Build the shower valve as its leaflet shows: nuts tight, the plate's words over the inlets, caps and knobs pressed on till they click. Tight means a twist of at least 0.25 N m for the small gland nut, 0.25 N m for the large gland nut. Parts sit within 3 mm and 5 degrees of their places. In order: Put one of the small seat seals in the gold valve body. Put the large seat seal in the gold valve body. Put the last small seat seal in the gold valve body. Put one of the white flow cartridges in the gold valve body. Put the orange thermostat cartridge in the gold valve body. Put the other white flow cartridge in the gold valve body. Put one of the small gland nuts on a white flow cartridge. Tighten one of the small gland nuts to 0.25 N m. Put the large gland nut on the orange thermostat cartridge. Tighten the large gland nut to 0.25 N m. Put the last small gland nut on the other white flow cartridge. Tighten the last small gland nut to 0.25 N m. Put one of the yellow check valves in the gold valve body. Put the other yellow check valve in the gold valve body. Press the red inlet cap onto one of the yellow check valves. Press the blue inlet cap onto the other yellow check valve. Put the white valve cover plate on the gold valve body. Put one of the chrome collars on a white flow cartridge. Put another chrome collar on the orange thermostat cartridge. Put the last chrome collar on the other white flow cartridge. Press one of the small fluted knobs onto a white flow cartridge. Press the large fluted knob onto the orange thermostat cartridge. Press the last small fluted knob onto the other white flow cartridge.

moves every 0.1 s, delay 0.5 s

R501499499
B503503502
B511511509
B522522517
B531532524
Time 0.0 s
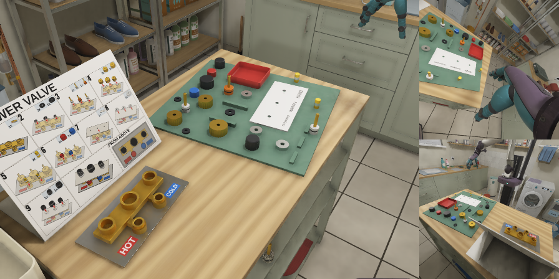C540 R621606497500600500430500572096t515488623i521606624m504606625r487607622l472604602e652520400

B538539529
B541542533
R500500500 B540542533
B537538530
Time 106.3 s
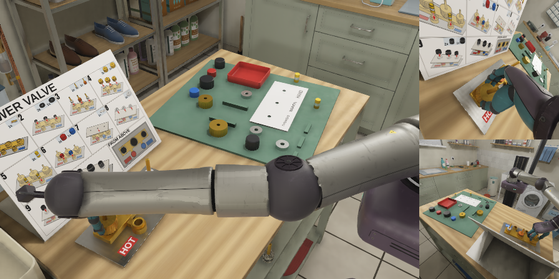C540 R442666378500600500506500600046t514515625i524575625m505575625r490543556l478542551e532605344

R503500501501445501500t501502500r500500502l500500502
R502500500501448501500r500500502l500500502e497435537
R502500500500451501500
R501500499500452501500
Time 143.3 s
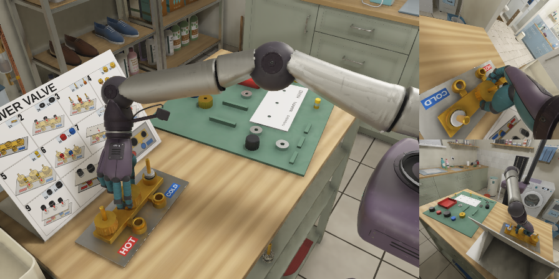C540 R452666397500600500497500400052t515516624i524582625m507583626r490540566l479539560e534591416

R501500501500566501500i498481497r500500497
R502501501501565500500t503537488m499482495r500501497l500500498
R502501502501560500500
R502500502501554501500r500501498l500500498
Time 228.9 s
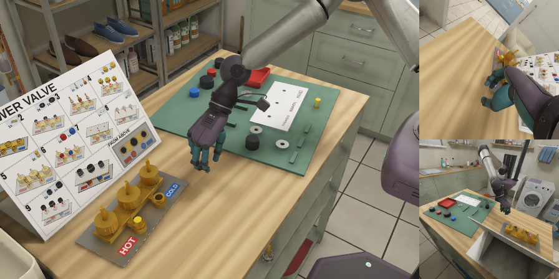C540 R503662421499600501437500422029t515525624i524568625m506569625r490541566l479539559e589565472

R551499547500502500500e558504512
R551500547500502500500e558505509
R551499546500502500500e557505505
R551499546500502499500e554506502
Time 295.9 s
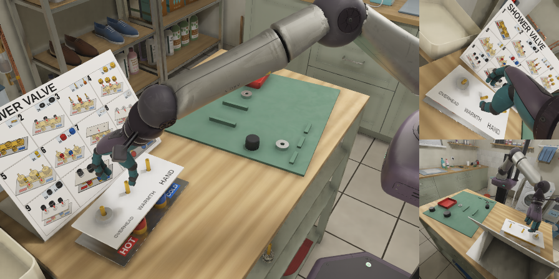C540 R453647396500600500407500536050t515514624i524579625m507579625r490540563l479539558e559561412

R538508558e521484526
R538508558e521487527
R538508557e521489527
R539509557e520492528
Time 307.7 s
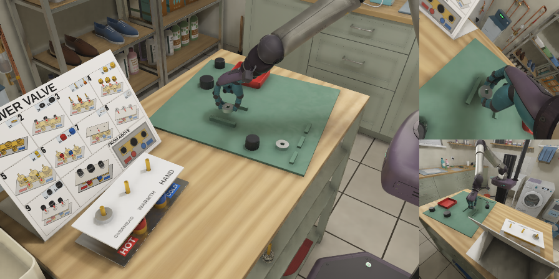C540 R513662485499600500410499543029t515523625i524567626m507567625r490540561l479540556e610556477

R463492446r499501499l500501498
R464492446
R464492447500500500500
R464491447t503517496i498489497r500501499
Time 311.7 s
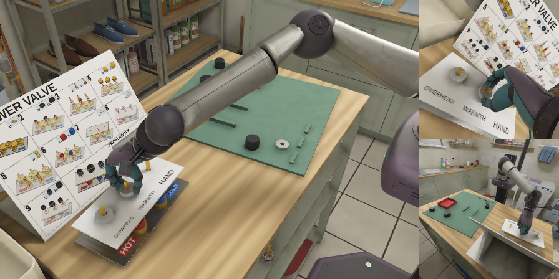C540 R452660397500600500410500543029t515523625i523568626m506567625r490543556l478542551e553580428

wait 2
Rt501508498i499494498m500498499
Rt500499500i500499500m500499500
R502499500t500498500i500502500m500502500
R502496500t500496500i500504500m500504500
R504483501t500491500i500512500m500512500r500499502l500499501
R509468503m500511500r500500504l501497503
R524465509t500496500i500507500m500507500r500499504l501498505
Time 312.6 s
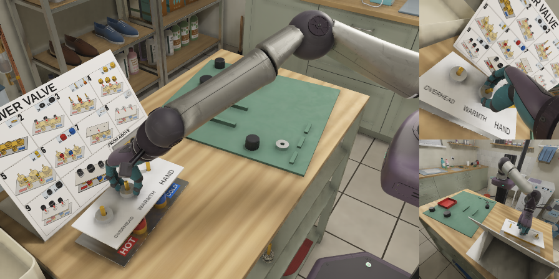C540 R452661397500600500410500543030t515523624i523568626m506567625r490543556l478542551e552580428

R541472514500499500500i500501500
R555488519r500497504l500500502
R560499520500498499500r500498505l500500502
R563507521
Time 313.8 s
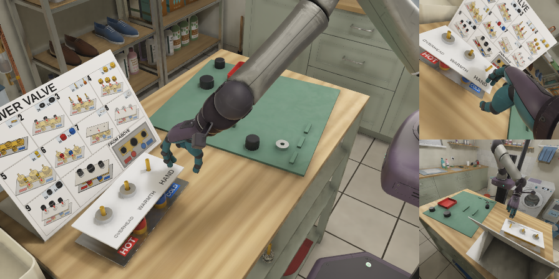C540 R487654409499600500409499541050t515514625i524579626m506579625r490540565l478539558e572555444

R556510535e537487516
R555510537500498499500e539490518
R554510538
R553510539
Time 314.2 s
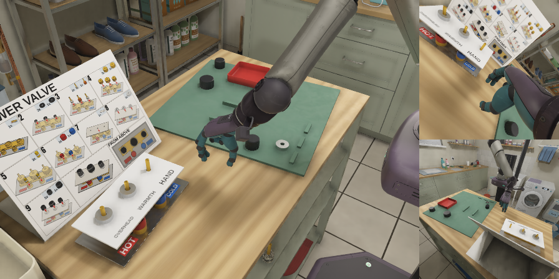C540 R507657419500600500408500539050t515514625i524579626m506579625r490540566l479539560e584547451

R552510539500499500500
R552511539500498500500e548503524
R550511537e550506524
R541511530e542509522
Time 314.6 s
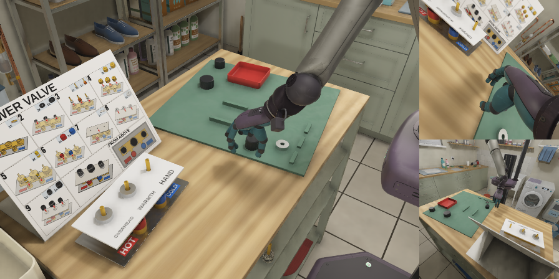C540 R526661431500600500407500538050t515514625i524579626m506579625r490540566l479539560e598542457

R529510521
R516507511
hold
R502501501
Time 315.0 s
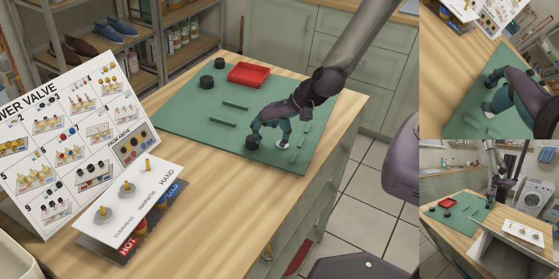C540 R544665445500600500407500536050t515514625i524579626m506579625r490540566l479539560e613541464

hold
hold
hold
hold
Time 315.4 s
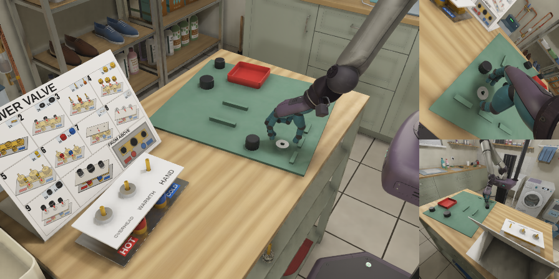C540 R554668453500600500407500536050t515514625i524579626m506579625r490540566l479539560e625544471

hold
R500499499
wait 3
R501507499
R500513499
R500516499
R500513500
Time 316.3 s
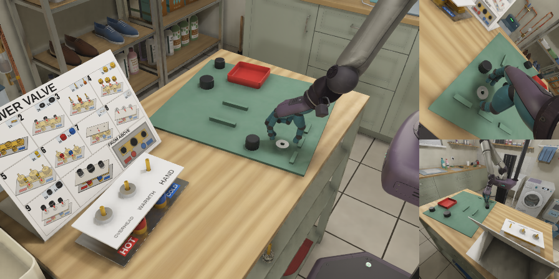C540 R553668453500600500407500536050t515514625i524579626m506579625r490540566l479539560e625544471

R501508500
hold
hold
hold
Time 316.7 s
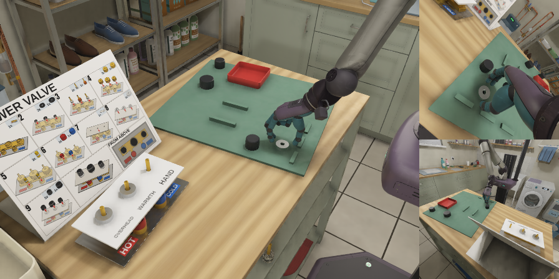C540 R553671452500600500407500536050t515514625i524579626m506579625r490540566l479539560e624547473

Rt500505500i500494500m500495500
hold
Rt500505500i500494499m500495500
Rt500505500i500493499m500495500
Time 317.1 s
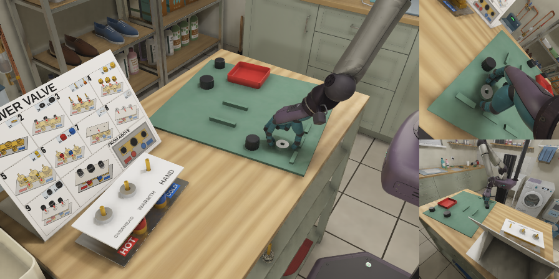C540 R553674453500600500407500536050t515514625i524579626m506579625r490540566l479539560e622551476

Rt500504500i500494500m500495500
Rt500505500m500495500
Rt500500499i500501500m500495500
Rm500495500
Rt501506499i500495499m500498499
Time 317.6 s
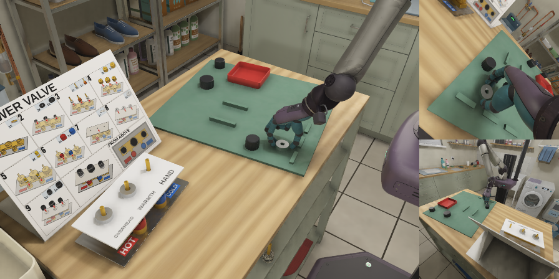C540 R553674453500600500407500536038t515520625i524572625m506573625r490540566l479539560e622551476

Rt501515497i499491498m500496498r500500497l500500498
R500497499t501516497
R496484497t501516497m500495498r500500497l501500497
R489471495t502516497i499492499m500494498r500500497l501500497
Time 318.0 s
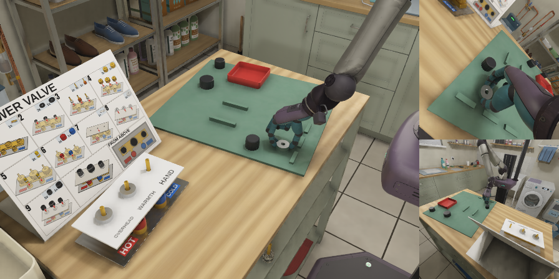C540 R553674453500600500407500536033t515521624i524570626m506568626r490540566l479539560e622551476

R474468488i499492498m500493497r500500497e486467464
R457473482i499491498r500500497l500500498e470476466
R445481477t502516496r500500497l500500498e458486470
R440484475t502517496l500500498e453491471
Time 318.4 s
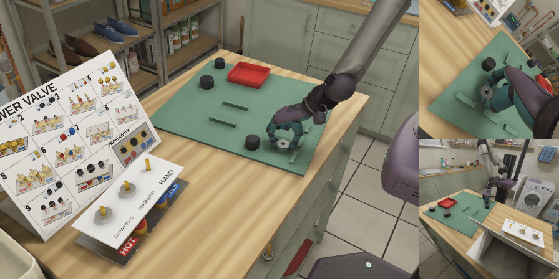C540 R553673453500600500407500536030t515523624i524568625m506568625r490540564l479539558e622551476

R439486474t502518496i498491498r500501497l500501498
R440486474m500492498l500501498
R440486475t502519495i498490497
R440486475t502520495i499489497m499491497r499501499l500501499e463510485
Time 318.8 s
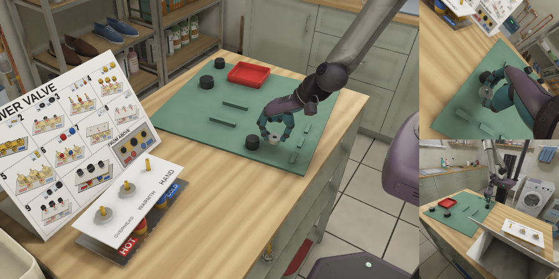C540 R543664448500600500407500536030t515523624i524567625m506568625r490540560l479539555e618541466

R440487475i499488497l500501499
R440487475t502521494r499501499
R440487475500499501500r500502499l500501499
R440486475
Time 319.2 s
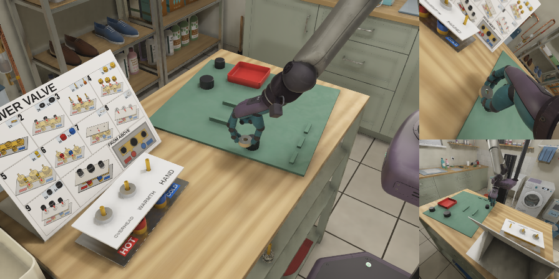C540 R522659440501600500407501536030t515524624i524568626m506568625r491541557l479540552e602539456

R440486475
R440486476
R440487476
R443488477
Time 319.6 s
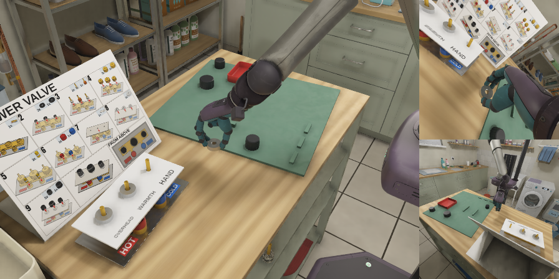C540 R500655431501600500407501536029t515524624i524567626m506568625r490542556l478541551e589543451

R454493481
R467497486
R482499492
hold
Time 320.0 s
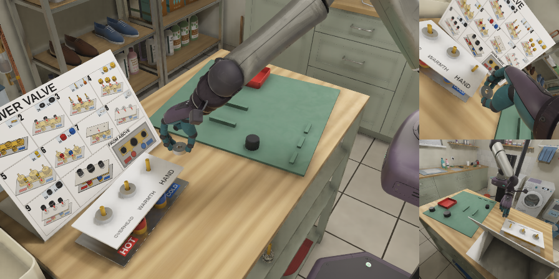C540 R478650422501600500406501535029t515524624i524567626m506568625r490543556l478542551e577552447

hold
hold
hold
hold
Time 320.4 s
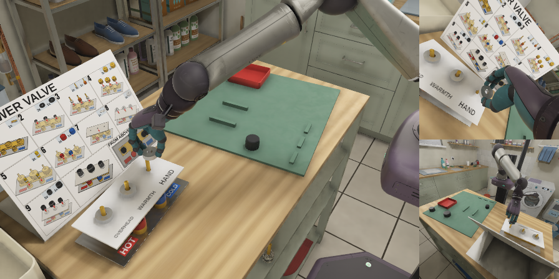C540 R462649415501600500406501535029t515524624i524567626m506568625r490543556l478542551e565563441

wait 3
R501503502
R501508502
R501513502
R501515501
R502520501
R502524501i498488496
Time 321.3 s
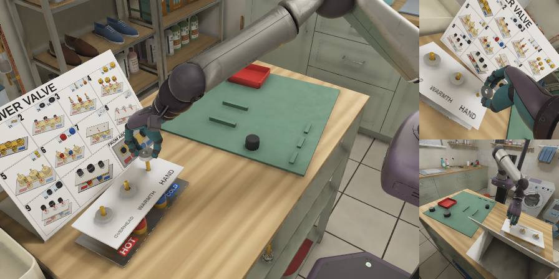C540 R462649415500600500406500535029t515524624i524567626m506568625r490543556l478542551e564563441

R501521500
R501515500
R501508500
hold
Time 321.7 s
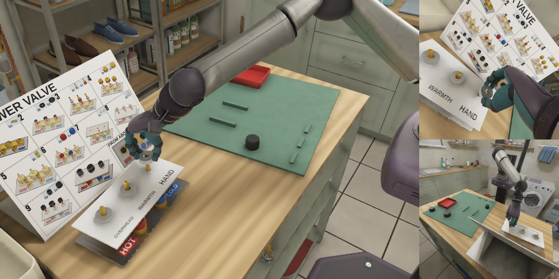C540 R461652415500600500406500535029t515524624i524567626m506568625r490543556l478542551e563565441

hold
hold
R502499500t501511498i499494499m500495499
R502498500t501500500i500500501m500499500
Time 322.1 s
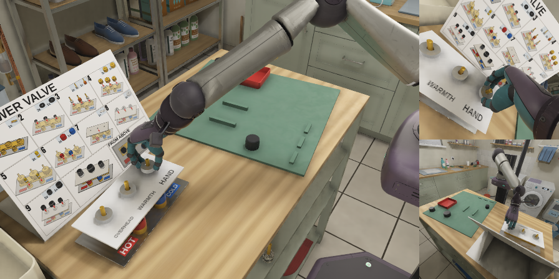C540 R461660415500600500406500535029t515524624i524567625m506568625r490543556l478542551e561569441

Rt500498500i500502500m500502500
R503497501t500496500i500504500m500504500
R509487505t500491500i500511500m500511500r500499502l500499501
R518477510t500491500i500511500m500511500r500497503l501497503
R534480518t500495500m501507500r500498506l500499504
R548491525i499502500r500499504l500499503
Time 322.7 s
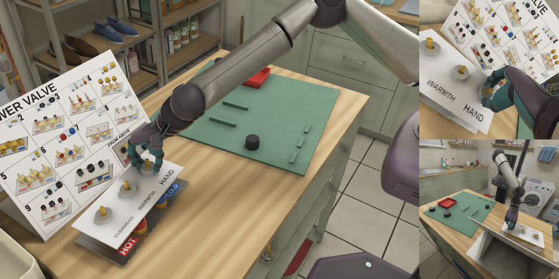C540 R461661415500600500406500535031t515522624i524568626m506568625r490543556l478542551e561569441

R558502530l501500506
R560505532r500500502
R561506532r500500502
R561506531r500500502
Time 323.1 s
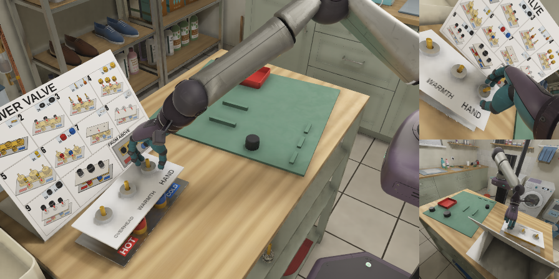C540 R464657417500600500406500535048t515515624i524577626m506578625r490542558l478541552e564566442

R562506531r500500502
R562506532r500500502
R561506532r500500502
R561506532e539485514
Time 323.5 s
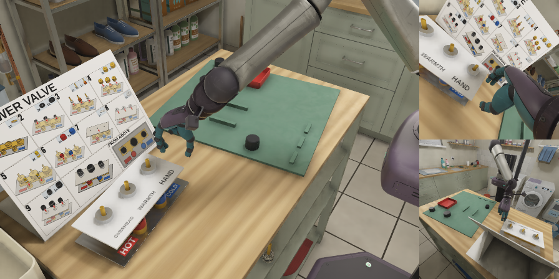C540 R484656428499600500406499535051t515514624i523579626m507580625r490541562l479539559e579552450

R561507531l500499500e541489517
R558507530e542493519
R548508524e534499518
R535508518e525503517
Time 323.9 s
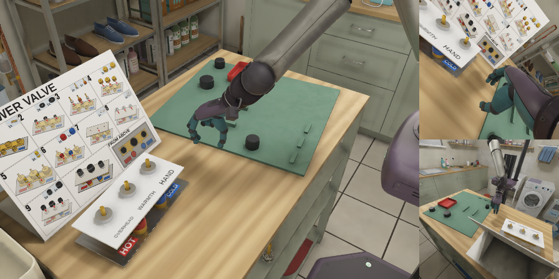C540 R502658437499600500406499535051t515514624i523579626m507580625r490541565l479540559e589545453

R519506509e513504511
R509504504
hold
hold
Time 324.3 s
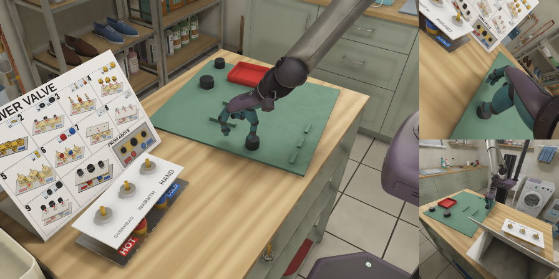C540 R525661450500600500406500535051t515514624i523579626m507580625r490540566l479539559e606540460

R501499500
R501501500
R501508500
R501517499
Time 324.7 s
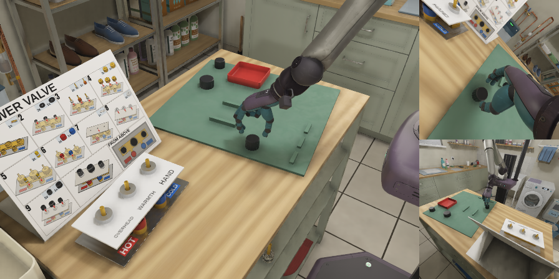C540 R531663453500600500406500535051t515514624i523579626m507580625r490540566l479539559e610541463

R501521499
R501519499
R501511499
hold
hold
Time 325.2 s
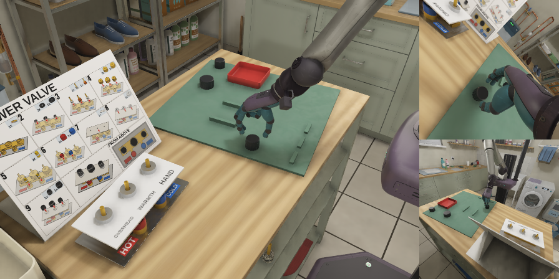C540 R531664453500600500406500535051t515514624i523579626m507580625r490540566l479539559e609542464

R501500500
hold
R501500500t500505500i500495500m500495500
R501500500
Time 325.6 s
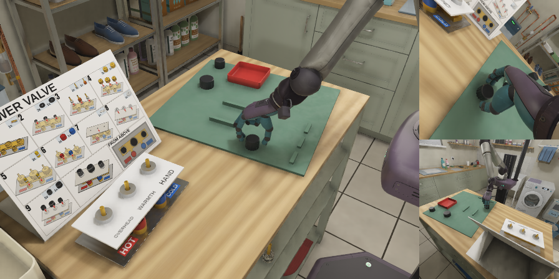C540 R531671453500600500406500535051t515514624i523579626m507580625r490540566l479539559e607549470

R501501500t500505500i500494500m500495500
Rt500504500i500494500m500495500
R501501500t500504500i500494500m500495500
Rt500504500i500493500m500495500
Rt500499500i500498500m500495500
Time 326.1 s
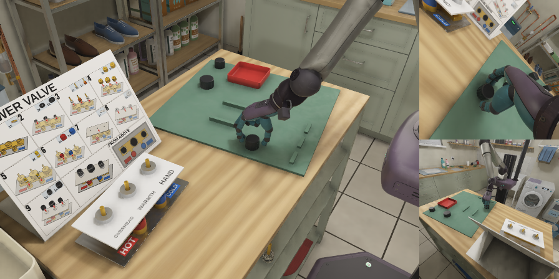C540 R531671453500600500406500535047t515516624i523577626m507577625r490540566l479539559e607549470

Rt501507499i500495499m500497499
Rt502521495i499489497m499492497r500500498l500501498
Rt503535489i498484495m499487495r500500497l501500497
R500497499t504538487i498482494m499484494
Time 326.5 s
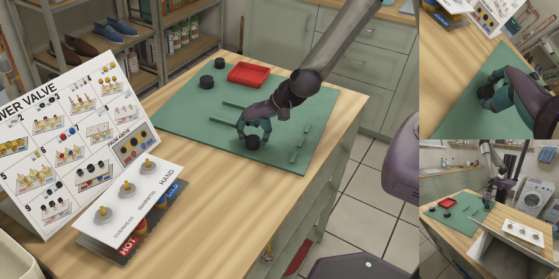C540 R531671453500600500406500535036t515520625i523571626m506571625r490540566l479539559e607550470

R494487494t504537486i498480493m500483493r500500497l501500497
R485476486r500500497
R471474474l500500498e479480468
R458479464m499482493r500500497l500500498e468489468
R451485458e461498471
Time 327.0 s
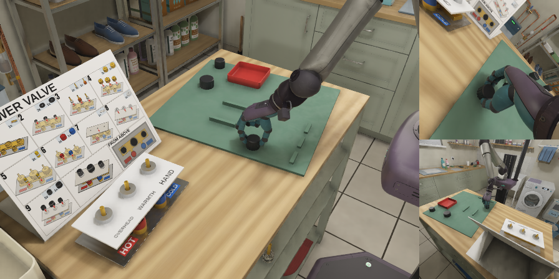C540 R531671453500600500406500535032t515522624i524568626m506569625r490540563l479539557e607550470

R448486457r500501497l500501498e460503473
R448486456e462507476
R448486456e463512479
R449487456t505537486r499501499l500501499e464515480
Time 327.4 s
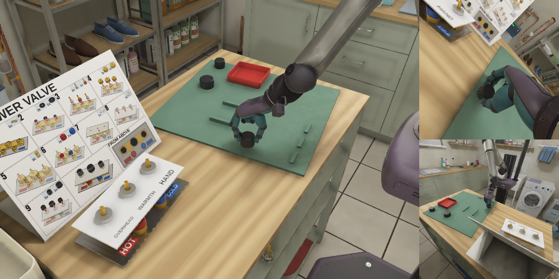C540 R525665448500600500406500535031t514523624i525568625m507569625r490540561l479539555e604544464

R449487456e464518481
R449487456e465520480
R449486456t506537486r500501499l500501499e465523479
R449486457
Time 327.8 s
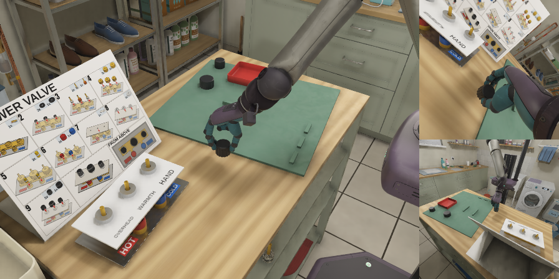C540 R504660431500600500406500535031t514523624i525568625m507569625r491541557l479540552e588545452

R449486457
R449487457
R449487456
R449486456500501501500
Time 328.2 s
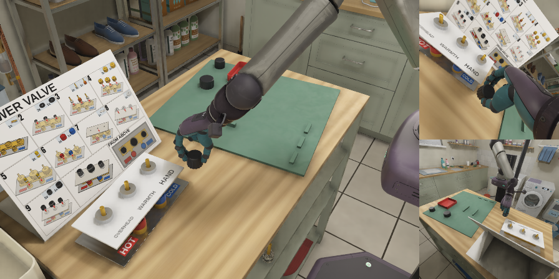C540 R486655415500600500406500535031t515522624i525568625m507569625r490542557l478541551e575552445

R449486457
R449486457
R451488459
R460492466
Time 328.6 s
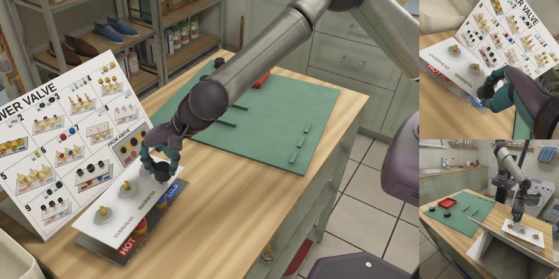C540 R470652402501600500406501535031t516522624i525568625m507569625r490542556l478542551e566559438

R471497475
R484499487500500501500
hold
hold
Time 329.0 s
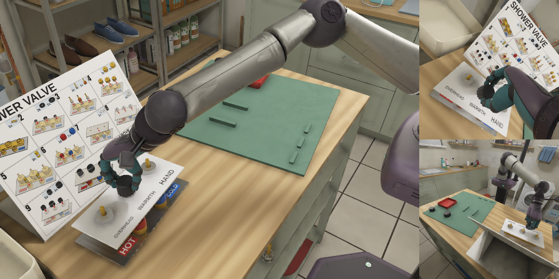C540 R451647386501600500407501536031t516522624i525568625m507569625r490542556l478542551e555572424

hold
R502499500
hold
hold
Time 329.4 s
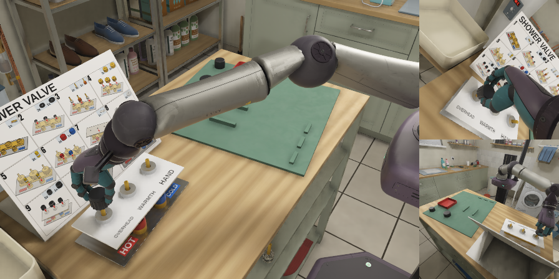C540 R441646378501600500407501536031t516522624i525568625m507569625r490542556l478542551e549585408

hold
Ri496480493
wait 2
R504503499
R504508498
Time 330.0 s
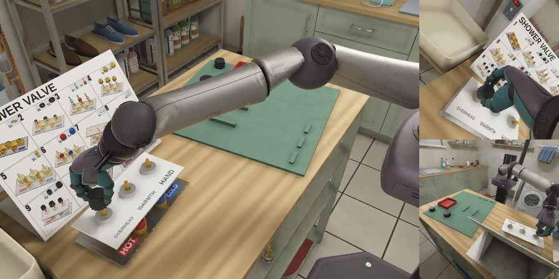C540 R441646378500600500407500536031t516522624i525568625m507569625r490542556l478542551e549585408

R504514499
R503516500
R502516501
R502515500
R502512500
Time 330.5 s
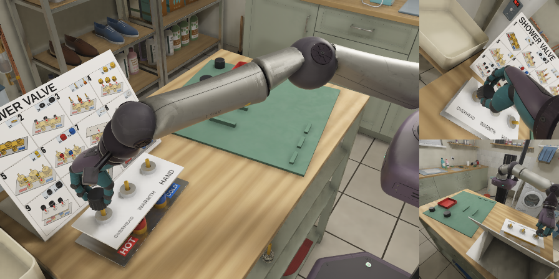C540 R441647378500600500407500536031t516522624i525568625m507569625r490542556l478542551e549585408

R502510500
R502506500
hold
hold
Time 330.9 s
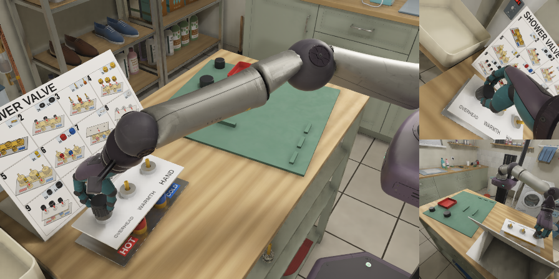C540 R442652377500600500407500536031t516522624i525568625m507569625r490542556l478542551e549587408

R502500499
R502496499
hold
R502496499
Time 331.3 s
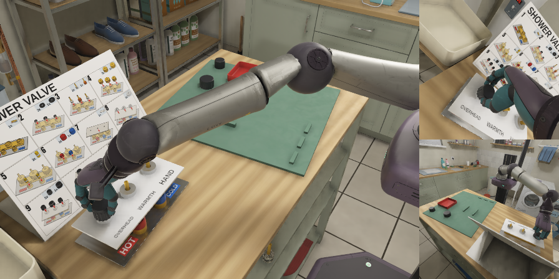C540 R442655378500600500407500536031t516522624i525568625m507569625r490542556l478542551e548589408

hold
hold
R502498500t503520495i498490497m499491497
R502499500t500499500i500499500m500499500
Rt500498500i500502500m500502500
